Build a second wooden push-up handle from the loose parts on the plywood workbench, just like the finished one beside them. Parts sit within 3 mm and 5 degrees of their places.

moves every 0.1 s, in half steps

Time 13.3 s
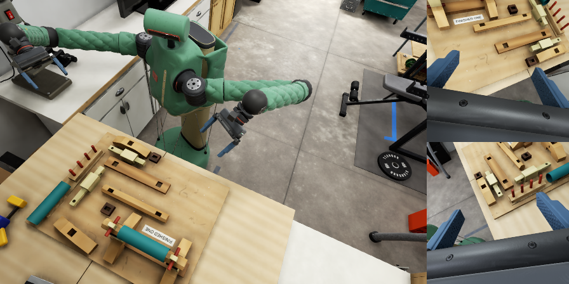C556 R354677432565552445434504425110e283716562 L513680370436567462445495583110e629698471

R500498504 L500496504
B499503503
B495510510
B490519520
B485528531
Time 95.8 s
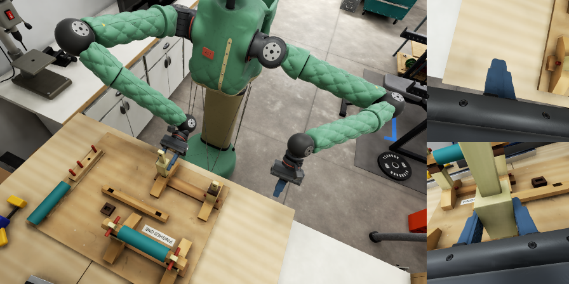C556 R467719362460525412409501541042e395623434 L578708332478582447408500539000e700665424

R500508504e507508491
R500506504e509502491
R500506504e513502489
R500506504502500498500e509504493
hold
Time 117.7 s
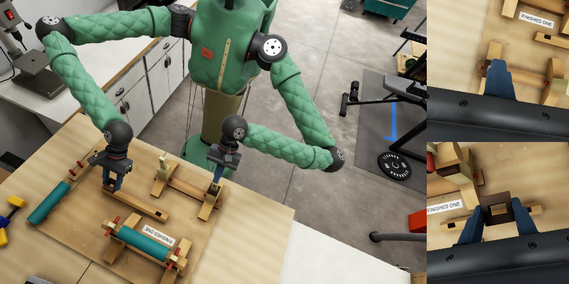C556 R428706336479585452409501541041e363639462 L520697339480584450408500538000e644704377

R573426553e515458491
R579436558
R586446562
R590458565
R590472565e527480472
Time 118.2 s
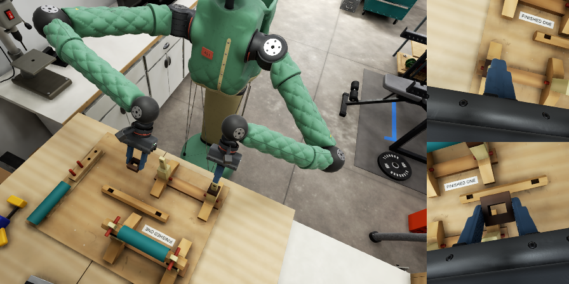C556 R449692351479585452409501541041e366629461 L520697339480584450408500538000e644704377

R592486567e529482469
R586504564e529494465
R579518558e528508462
R551532539e521518468
R520536518
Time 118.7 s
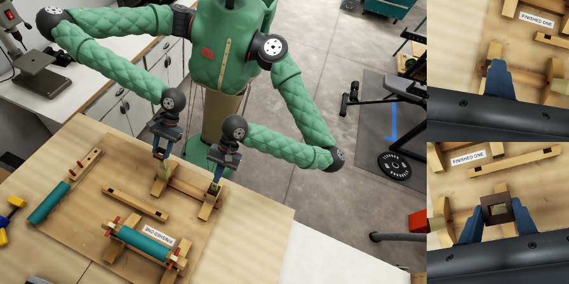C556 R468696364479585452409500541041e372626454 L520697339480584450408500538000e644704377

R501526508500498500500
R498510504
hold
hold
hold
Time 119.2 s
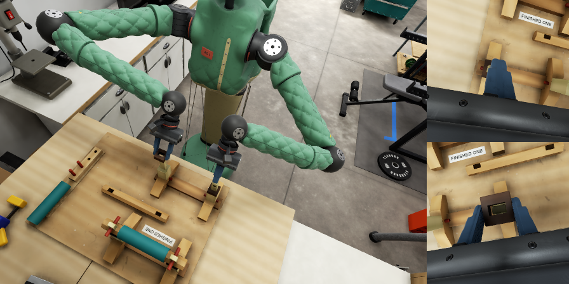C556 R468699364479585452408500540041e372628453 L519697339480584450408501538000e644703377

hold
hold
R498496504
hold
hold
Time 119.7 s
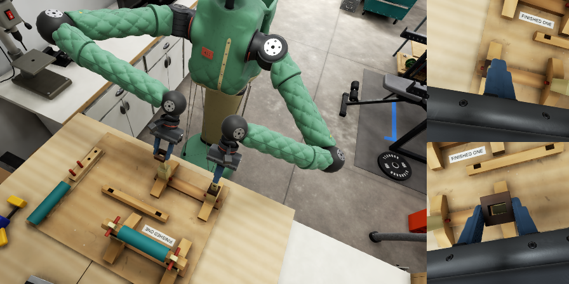C556 R468698364479585452408500540041e372628454 L519697339480584450408501538000e644704377

R500496504
hold
R500500504
R500510502502500500500
R500516502
R500512504
R498508504
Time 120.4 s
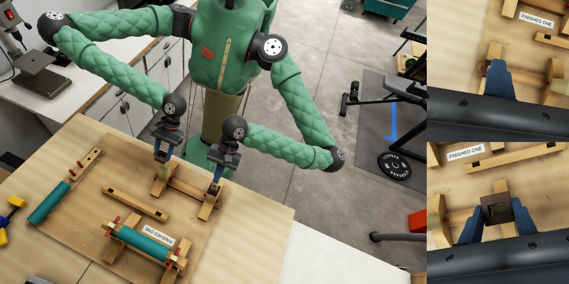C556 R468701364479586453408500540041e373630453 L520697339480584450408500538000e644704377

R498506504
R500504504
hold
R500498504
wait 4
R497498506
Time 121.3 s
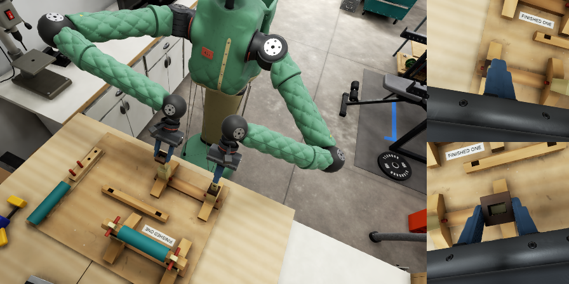C556 R468702364479586453408500540041e372631452 L520697339480584450408500538000e644703377

hold
hold
hold
R500520504
R500542504e507526485
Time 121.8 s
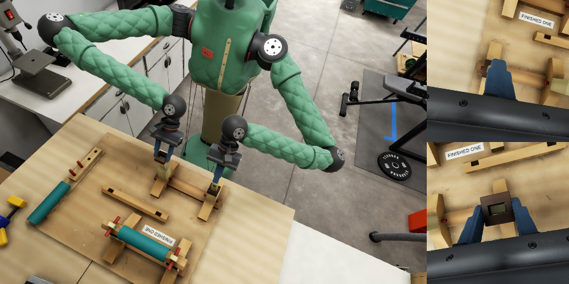C556 R468704364479586453408500540041e372631452 L520697339480584450408500538000e644703377

R500558502
R498554502
R498558504
R500552504
R500532504
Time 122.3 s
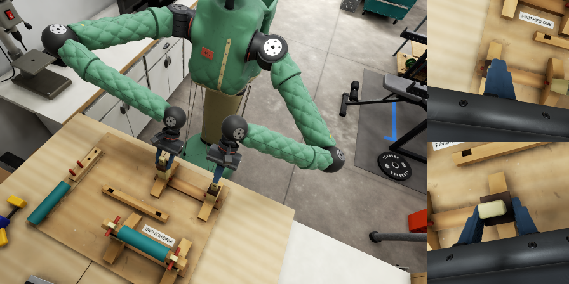C556 R468719364479586453408500540041e373640450 L520697339480584450408500538000e644704377

R500514504500500500517
Re507502493
hold
hold
R499494506 L502494502500502500500
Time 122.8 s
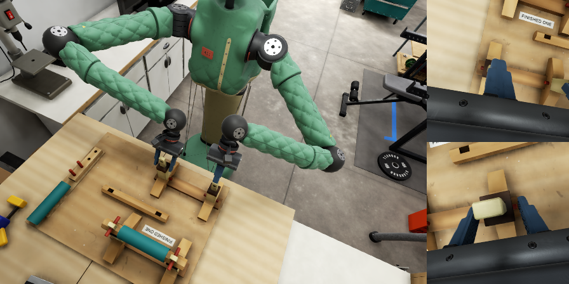C556 R468721364479586453409500540058e373640449 L520697339480584450408500538000e644703377

R504472516 L516480502500508500500
R511448531 L538470500498514502500
R516426544 L564480500498518502500
R515420550500498500500e496460516 L583504498498518502500
R504424545498488500500e483462533 L583534496498516502500
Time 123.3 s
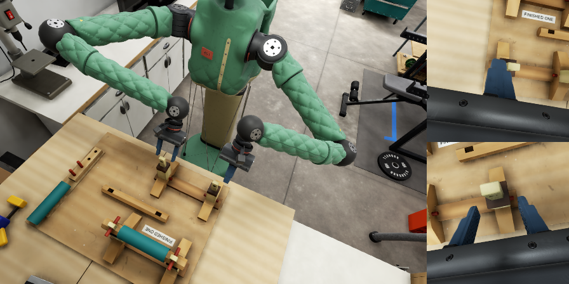C556 R470709371479586453408500540058e372633452 L531694338473584452413500549000e659698385

R490438537498476500492e465476549 L569558494496514502500
R475458526496466498500e456496560 L544576498498514502500
R465468513496462498500 L526580498498512500500
R459478504496462498500 L514568501500508500500
R460480498496462498500 L508548503500504500500
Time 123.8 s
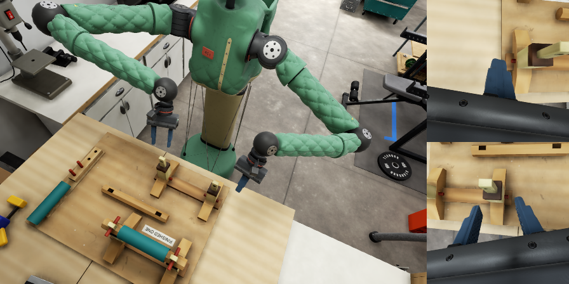C556 R465698376494584446401502513050e360630469 L543712337467582454418500558000e677696400

R456484494496460498500 L506522503
R455486492496460498500
R449492487496460498500e464522559
R445498483496462498500 L500498504
R440504478494462497500
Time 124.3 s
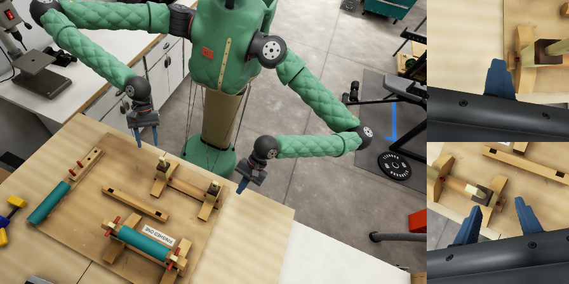C556 R453696373515583446403503478050e350635486 L544715337467582454419500558000e679696402

R440510476494462497500 L498498502
R438514472496460500500
R441520468496460500500
R445526467494460497500
R445534465494460497500e496546496
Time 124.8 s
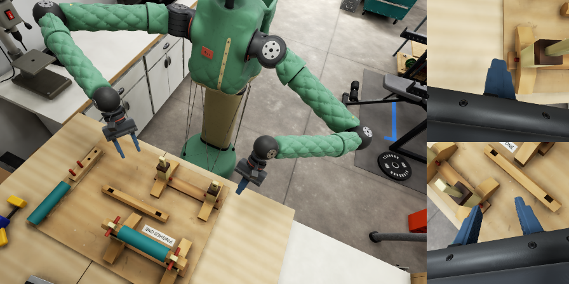C556 R438701365535580451416503446050e345644494 L544715337467583454419500558000e679696402

R447540463496460500500
R453544461496460500500
R460554460496460498500
R464560458494462497500
R470570455494462499500
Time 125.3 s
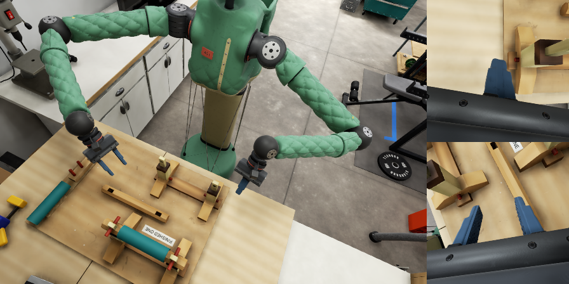C556 R426714354551578464440502420050e346658489 L544715337467583454419500558000e679696402

R476578456494462499500
R486586454496470500500
R494586457498480500500e536558435
R499568466498490500500
R500546478
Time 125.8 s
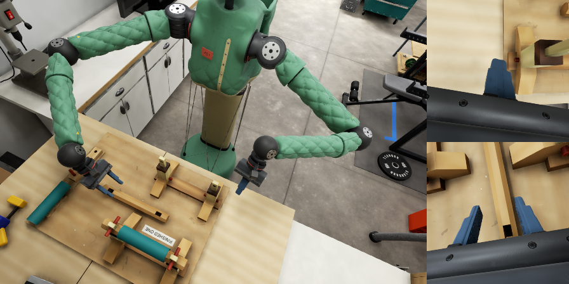C556 R423735342559577475460501409050e353673476 L544716337467583454419500558000e679696402

R499522492
R500506500
hold
hold
hold
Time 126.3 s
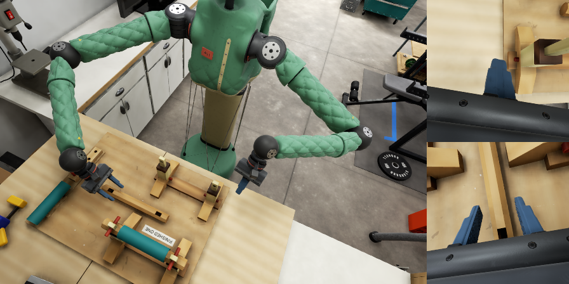C556 R423738340559577474460500409050e354675475 L544715337467582454419500558000e679696402

hold
R500496502
R500496502
hold
hold
R504514504
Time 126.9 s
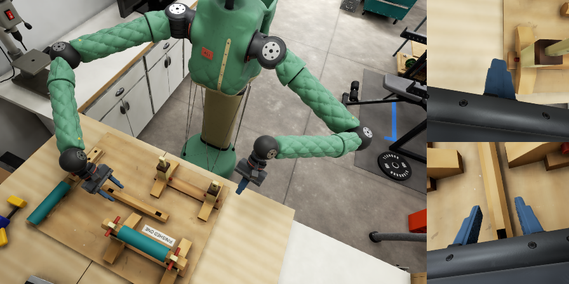C556 R424738340559577474460500409050e354675474 L544715337467582454419500558000e679696402

R508532505
R510544503
R510540501
R514534499
R514522499
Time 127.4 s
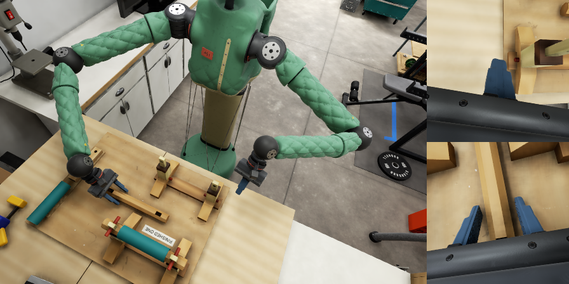C556 R427748339559577474460501409050e355680473 L544715337467583454419500558000e679696402

R510510499
hold
hold
R498498504498500500460
R498498504498500500460
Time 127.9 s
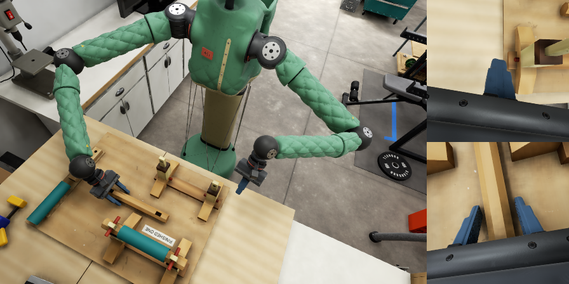C556 R427749339559576474460500409050e356681472 L544715337467582454419500558000e679696402

R500498504500500500460
R500496504500500500460
R500496502500500500490
R500496502500500500490
R500492504500500500490 L498494504498502500500
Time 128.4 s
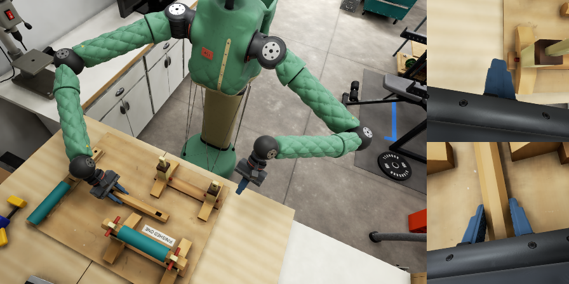C556 R428749339559577474460500409034e356681472 L544715337467582454419500558000e679696402

R500470504 L491486505498510502500
R500444504e503476490 L485476507500520502500
R504416504 L479466506500530502500
R511400507 L475460508498536502540
R519390510 L473458508498538504540
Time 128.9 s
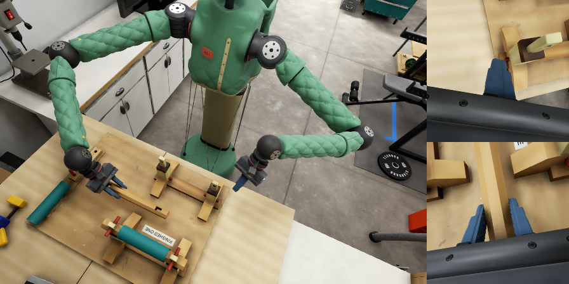C556 R429732340558577474459500409034e354673473 L539709338456581462434500575004e679694401

R527386513 L471456507500538504540
R539386516e503450490 L471456507500538504540
R548388521 L469454507500538502522
R558398524 L471454509498538502500
R570404529 L471452509498538504500
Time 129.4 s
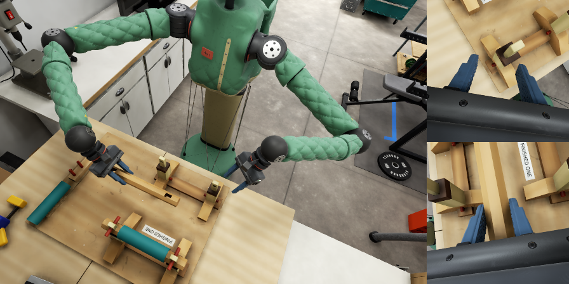C556 R441706344558577474459500409034e354659473 L532698339444580478463499593058e674695397

R581418532 L471454509500538504500
R591428537e517462473 L473454509500538502500e457510464
R599444537e521462470 L473454509500538502500
R605456540 L473452509500540504500
R605478540500500498500 L473456509500538504500
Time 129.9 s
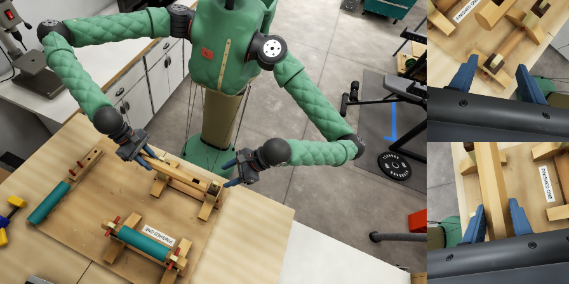C556 R466691352558577474459500409034e357647469 L526687340438578499496498600058e666696389

R603490540 L473456509498538502500
R587508536 L473456509498538502500
R556516525 L477458510500538502500
R531512517 L477456512500538504500
L477458512500536504500
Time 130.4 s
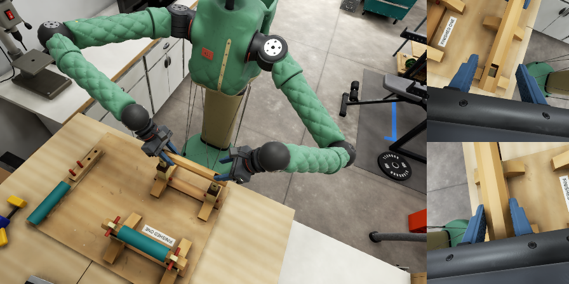C556 R482694358559577474459500409034e361645463 L519677342439577519530500595058e653697380

L483468508500528502500
L489476507498520500500
L495486506498510500500
hold
hold
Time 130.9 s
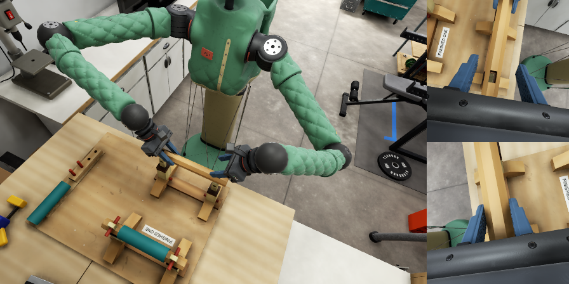C556 R482694358559577474459500409034e361645463 L518673342441576526541501591058e647696376

hold
hold
hold
L496496504
R498496504 L496496504
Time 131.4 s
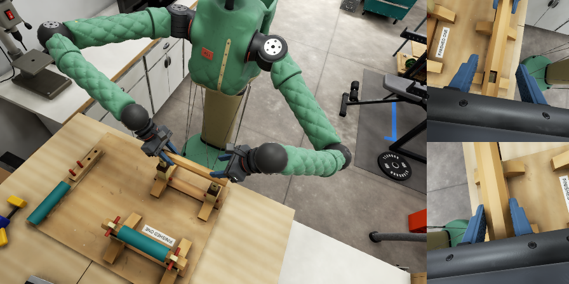C556 R482694358559577474459500409034e361645463 L517673342441576526541501591058e646697376

hold
hold
hold
L489520509
R498496504 L479544514
L470564517
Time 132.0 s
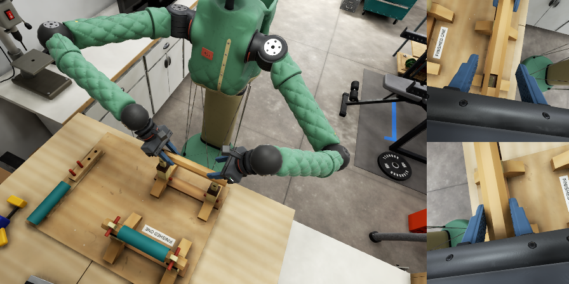C556 R482694358559577474459500409034e361645463 L515679344441576526541501591058e646699377

R498496504 L468566517
L468558517502498500500
L470546517
L474534516
L479526514
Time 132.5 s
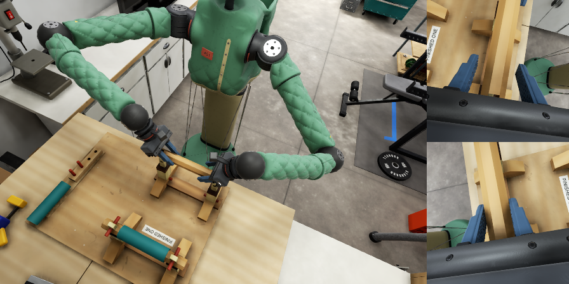C556 R482694358559577474459500409034e361645463 L508693347441576526541500591058e644706378

L487514509
hold
hold
L498496504498500500460
L498496504498500500460
L498496504500500500460
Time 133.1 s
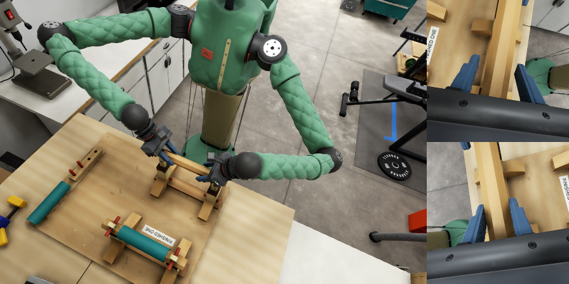C556 R482694358559577474459500409034e361645463 L506694347441576526541500591044e643707378

L500496504500500500460
L500496504500500500490
L500496504500500500490
R500496504498502500518 L500496504500500500490
hold
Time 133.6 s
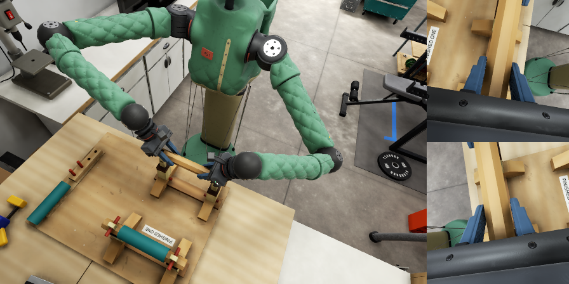C556 R482694358559577473459500409048e361645463 L506694347441577526541500591034e643707378

hold
R498498504500500500500 L498494504500500500500
R495494506
R483474510
R468450517 L500496502
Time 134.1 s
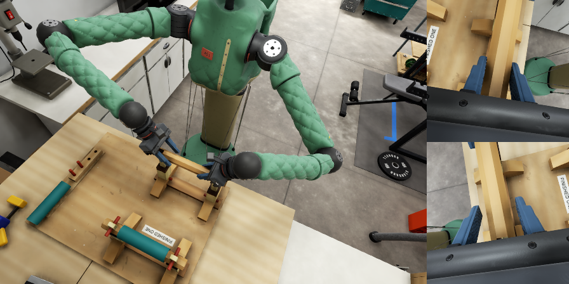C556 R480691359558577473459500409052e360644465 L506694347441577526541500591034e643706378

R456432520500504500500e485480527 L500496504
R448428517500512500500e483470535
R443446503500524500500
R439470486500534500518
R426484473500540500500
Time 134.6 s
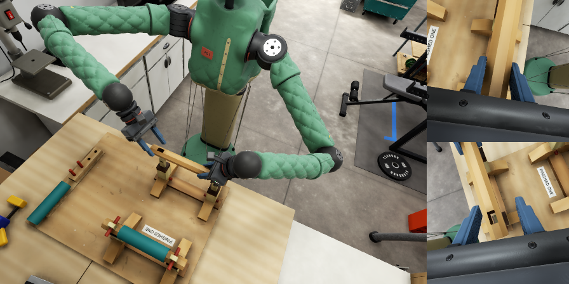C556 R466679359552577463442500418052e355636475 L507694348441577526541500591034e644706378

R413488468500542500500
R397492468500540500500e489488527
R387494465498540500500e487492529
R383500467498538500500e490498523
R383506467500536500500
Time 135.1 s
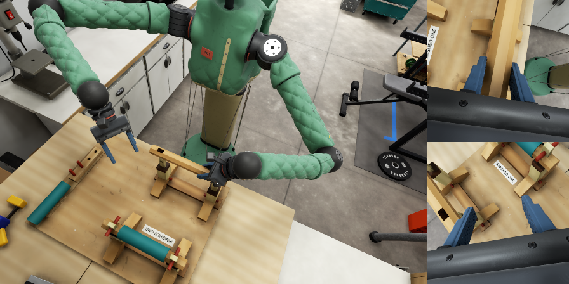C556 R438678349537576447418500443070e351632485 L506694347441577526541500591034e644706378

R381510465500536502500
R383514465500534502500
R385520465500532500500
R385524467500532500500e498512498
R389528467498532502500e503508488
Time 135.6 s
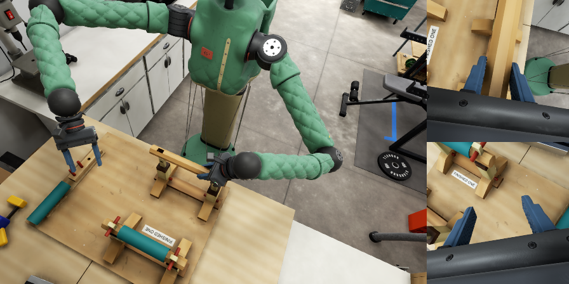C556 R408684339520577439405500469070e348634491 L506694347442577526541500591034e644706378

R389532467498532502500e504514484
R392540470500532500500e504522478
R392546472500532500500e507522473
R394554472500534502500
R400562472500534502500
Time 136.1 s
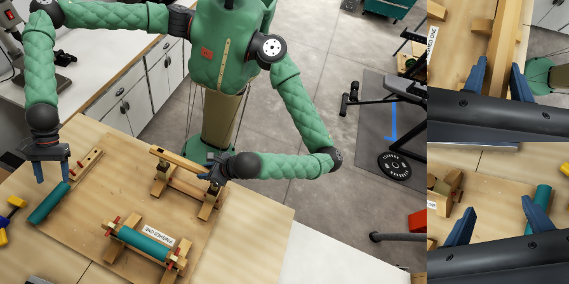C556 R381696331501577436400500498070e348636490 L506694347442577526541500591034e644706378

R408568475500532500500
R414578478500532500500
R423584481498532502500e517536449
R431592483498534502500
R443600487500534502500
